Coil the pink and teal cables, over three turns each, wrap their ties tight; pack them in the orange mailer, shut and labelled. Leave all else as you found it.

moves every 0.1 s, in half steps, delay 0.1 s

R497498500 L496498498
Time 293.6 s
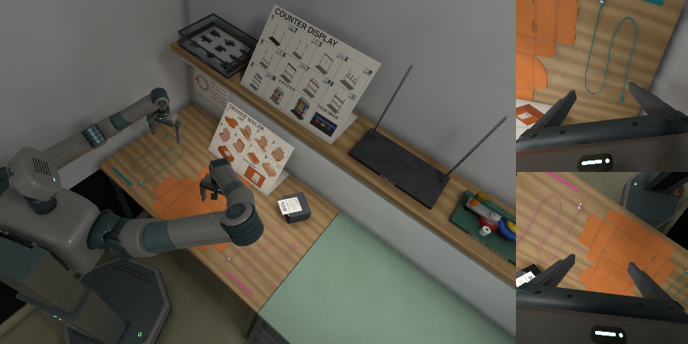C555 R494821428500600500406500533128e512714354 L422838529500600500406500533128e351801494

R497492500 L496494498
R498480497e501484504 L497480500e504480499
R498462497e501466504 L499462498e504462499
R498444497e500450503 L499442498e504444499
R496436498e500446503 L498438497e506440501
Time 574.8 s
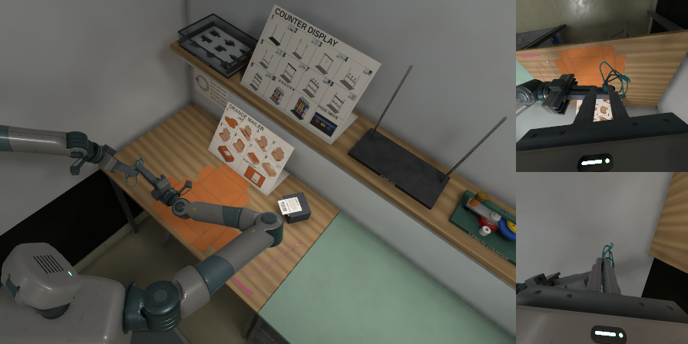C555 R411788449426500567500600500005e539768376 L409783439545586523427521565028e309689388

L515498516
L514496515499500498500
hold
hold
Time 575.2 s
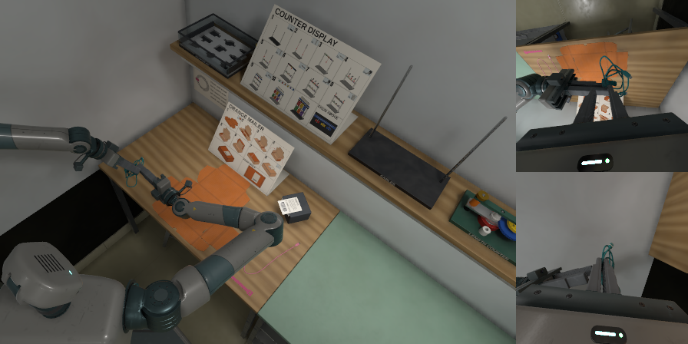C555 R411788449426500567500600500005e539768376 L411783442547586521428524564028e308694391

hold
L499498498
hold
hold
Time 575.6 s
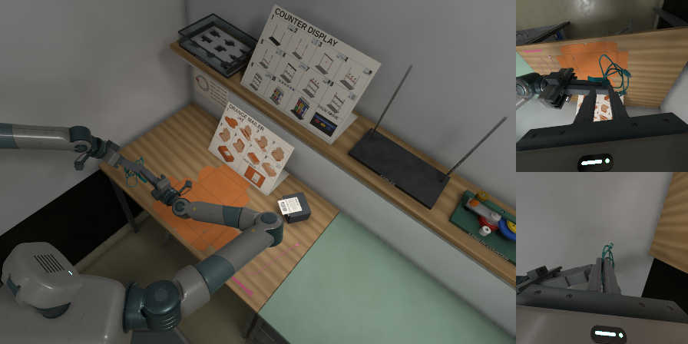C555 R411788449426500567500600500005e539768376 L411783443547586521427524564028e308695391

hold
hold
hold
R498496497500510500500 L491488492518530491506
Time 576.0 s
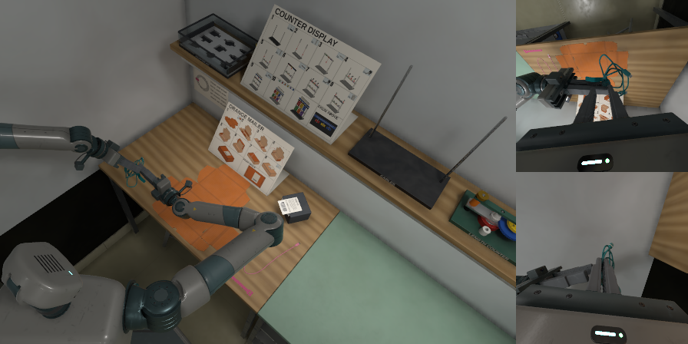C555 R411788449426500567500600500005e539768376 L411783443547586521427524564028e308695392

R500496497500520500500 L483480488536562485500
R499498496500530500500 L472476484554582478500e372614496
R498498497502532499500 L467478480563584476500e375628489
R500500497502534499500 L470482475570578473500e383632480
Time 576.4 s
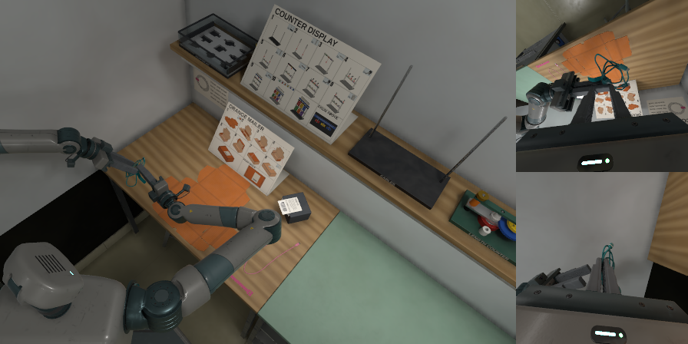C555 R411788449434500575500600500005e537768379 L409780441561577519456513589034e296705391

R506500495500536500500 L475490471578572473500e392638472
R508498494500536500500 L478496469585564472500
R508498494500536500500 L481504469596556473500
R506498495500538500500e432532543 L484510467603548476500
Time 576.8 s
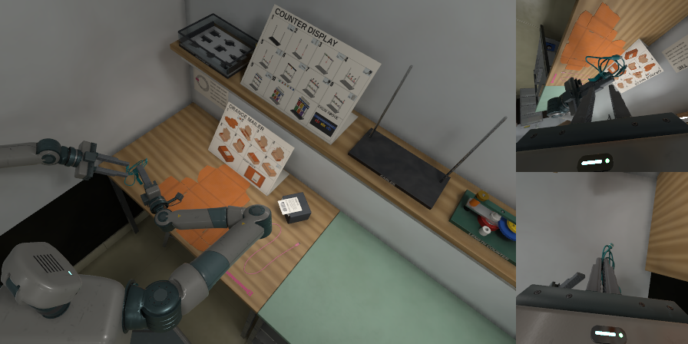C555 R412788448451500587500600500005e530771385 L405778437581556520495473596034e276727387

R505498494501538502500 L489518470606536480500
R505498494501536502500 L493522472605526484500
R506498495500526500500 L500522474585516489500
R505498496500514500500 L506518478565510495500
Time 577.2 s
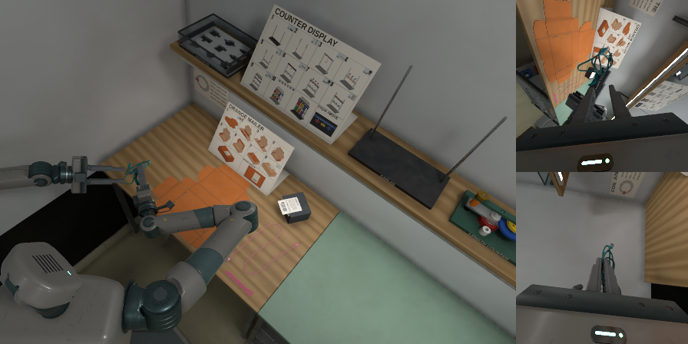C555 R413788448470500595499600500005e518777391 L402782433591530528507421562034e265748379

L509514485549504497500
R503498498 L508512491543502500500
L505512494540500499500
L504512492540500499500
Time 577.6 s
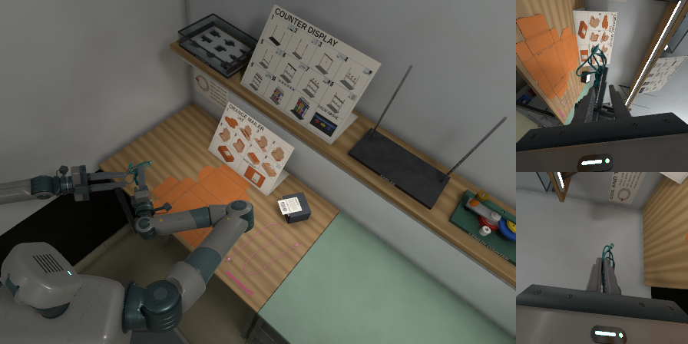C555 R413788448474500597500600500005e515779393 L403785431592519533507406535034e263765375

L507516492550498502500
L511520494563496506500
L515524496573492509500
L510518497562492508500
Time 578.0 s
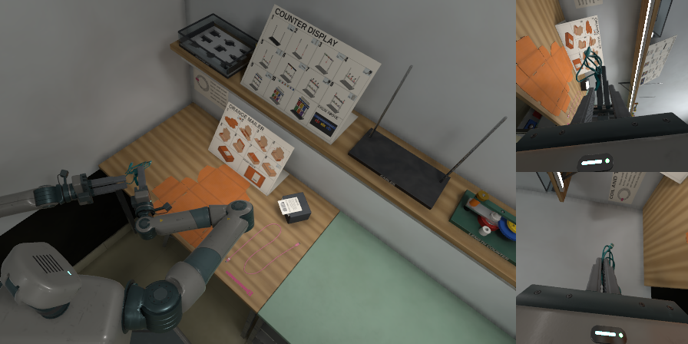C555 R413788448474500596500600500005e515779393 L404788430592510538509400504034e264781371

L506510498538494503500
hold
hold
hold
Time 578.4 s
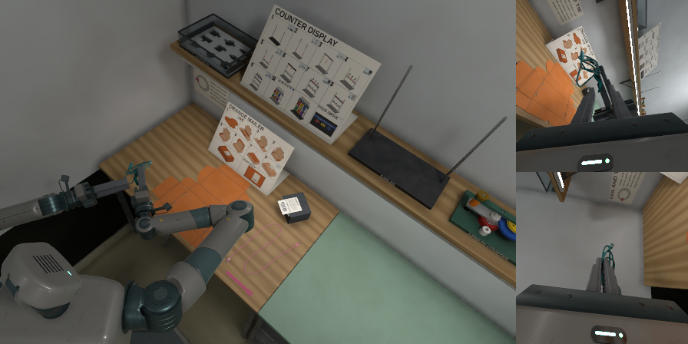C555 R413788448474500596500600500005e515779393 L405790430590503543512402482034e267795366

L500498497500500500500
hold
L502498496
R503498498 L505498496
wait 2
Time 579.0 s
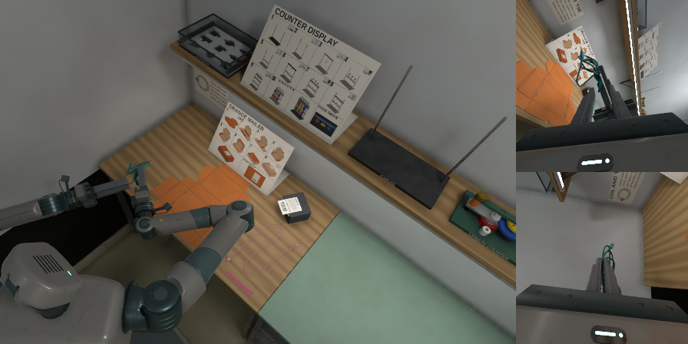C555 R414788448474500596500600500005e515779393 L405790430590503543511402482034e267795366

R503498498 L502498499
hold
hold
hold
L519502505513502500500
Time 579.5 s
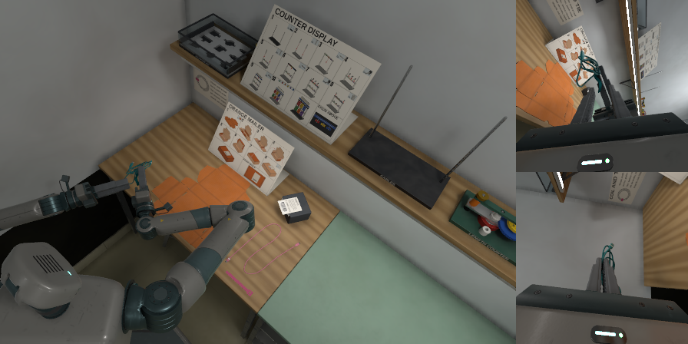C555 R414788448474500596500600500005e515779393 L405790430590503543511402482034e267796366

L535506513524506502497
L545510518532510503500
L541508516532512503497
L527504509524510502500
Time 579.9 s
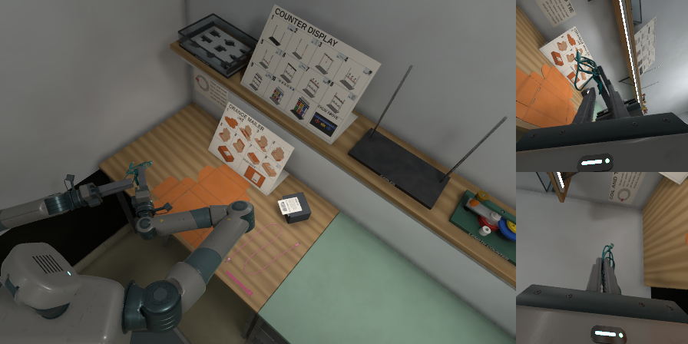C555 R414788448474500596500600500005e515779393 L410791432592499540511405471031e271797369

hold
hold
L500498497501500502497
L500498497500500500496
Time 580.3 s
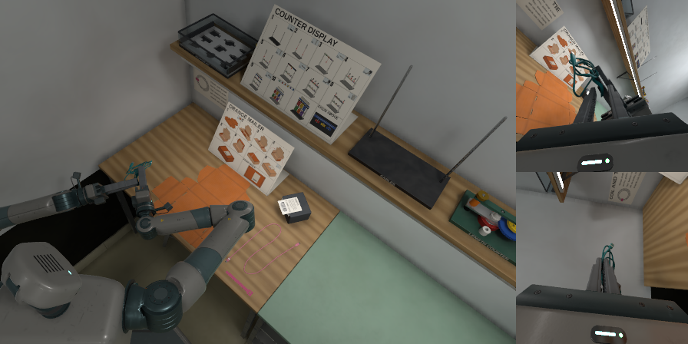C555 R414788448474500596500600500005e515779393 L413792433593495536510409461028e274796372

hold
L502500499500500500497
hold
L500498497500500500497
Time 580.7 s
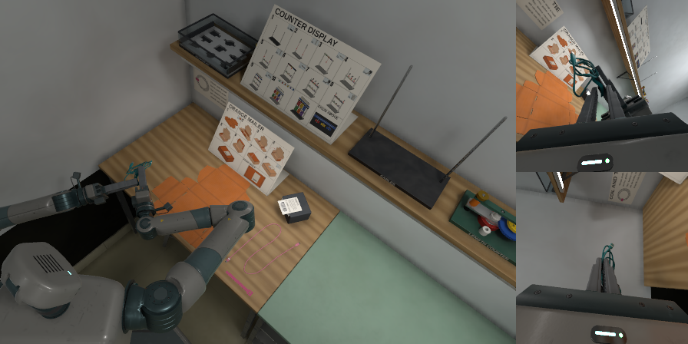C555 R414788448474500596500600500005e515779393 L413792433593495536510409461021e274796372

hold
L500498497500500500497
hold
L502498499500500500497
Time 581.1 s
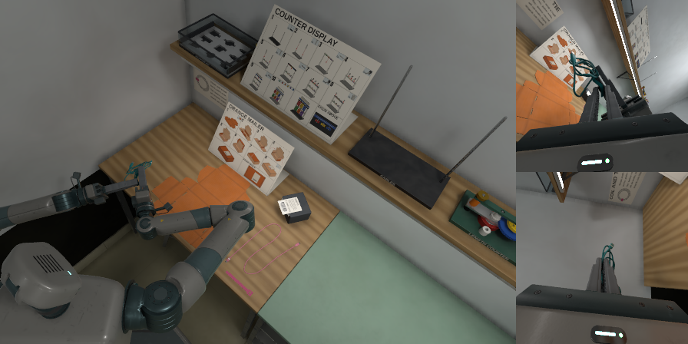C555 R414788448474500596500600500005e515779393 L413792433593495536510409461015e274796372

hold
L500498497500500500497
hold
L500498497500500500497
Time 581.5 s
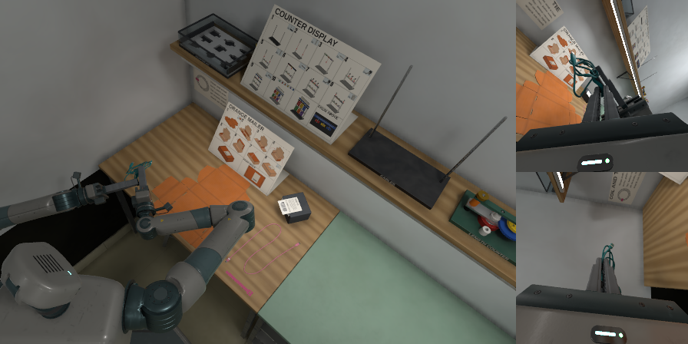C555 R414788448474500596500600500005e515779393 L413792433593495536510409461008e274796372

hold
hold
hold
hold
L502494493482500496496
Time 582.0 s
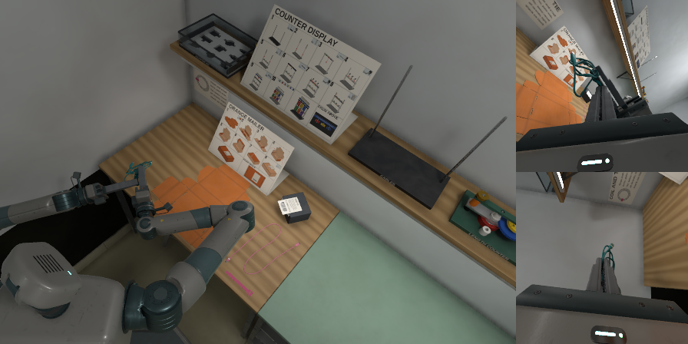C555 R414788448474500596500600500005e515779393 L413792433593495536510408461002e274796372

L505488491459500489500
L507476489426502479500
L506464495402504472509
L503456500389508468500
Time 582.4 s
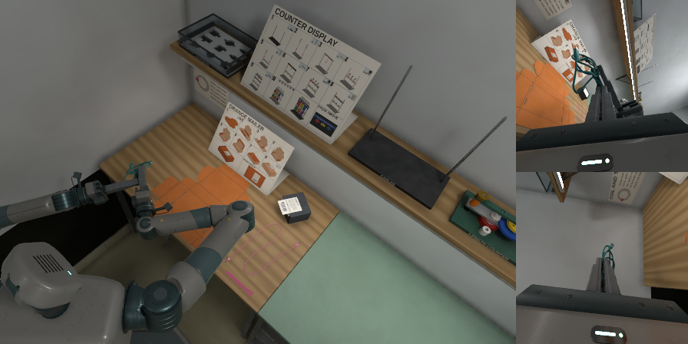C555 R414788448474500596500600500005e515779393 L414790432593498536505402481001e274795373

L499456508389510465509
L497462515397512466500
L494466522406512467500
L491470527407510469500
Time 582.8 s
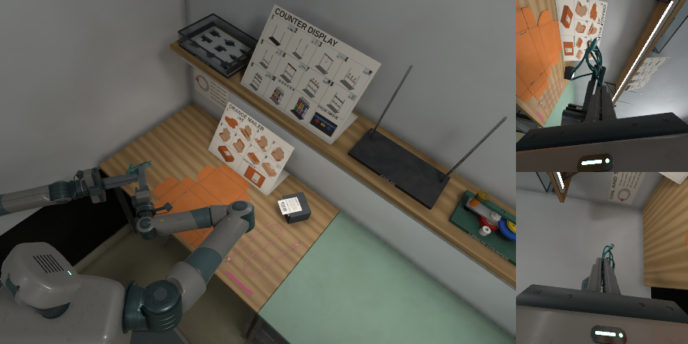C555 R414788448474500596499600500005e515779393 L414784434595501531487412545002e272781379

L489476534401506468500
R500498497 L491482530415502475500
L494490518445500485500
L496494505477500493509
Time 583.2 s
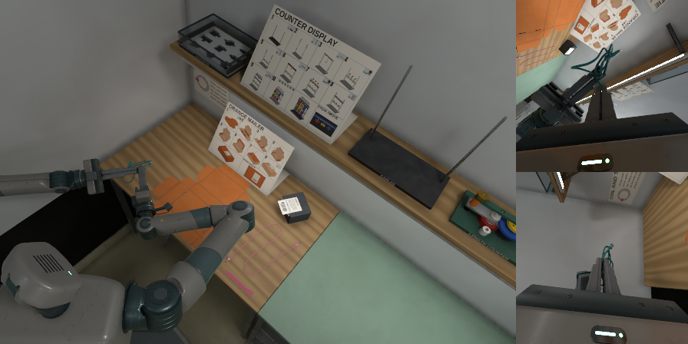C555 R414788448474500596499600500005e515779393 L412779440596500526476453585002e273756387

hold
L500496497500500500500
hold
hold
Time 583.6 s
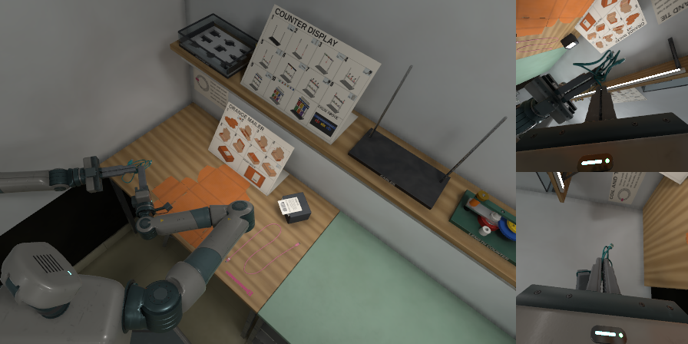C555 R414788448474500596499600500005e515779393 L411779441596500527475463590002e273754387

hold
hold
hold
hold
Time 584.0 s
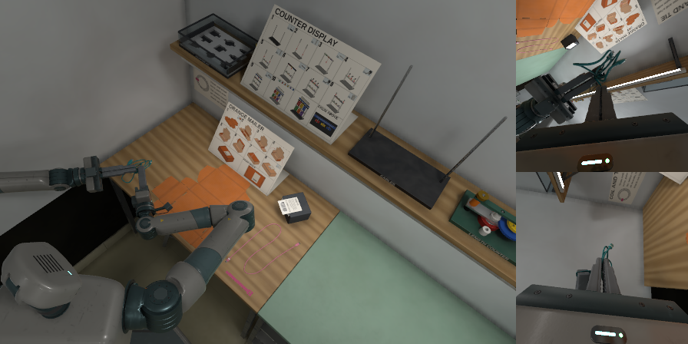C555 R414788448474500596499600500005e515779393 L412779441596500527475463589002e273753387

L500496500493500498500
L500492503486500495500
L499492506479500493500
L499492506479500493500
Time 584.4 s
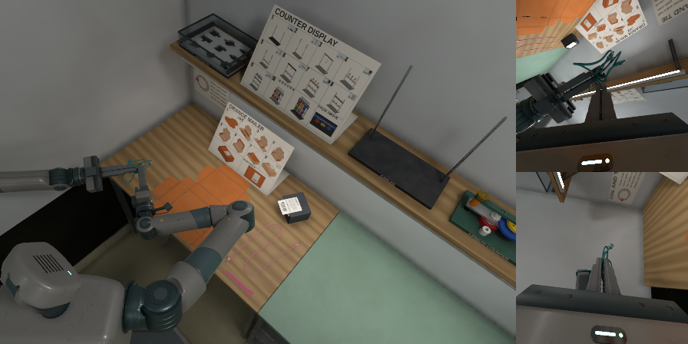C555 R414788448474500596499600500005e515779393 L411779441596500527475466591002e274753387

L498494504486500495500
L500494503493500498500
hold
hold
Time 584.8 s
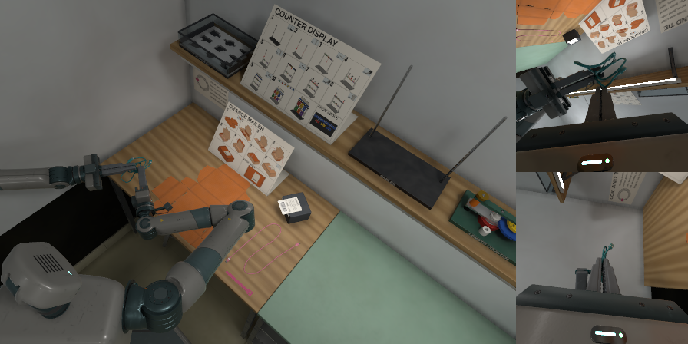C555 R414788448474500596499600500005e515779393 L411778442596500526474476594002e274750388

L500498497
hold
hold
hold
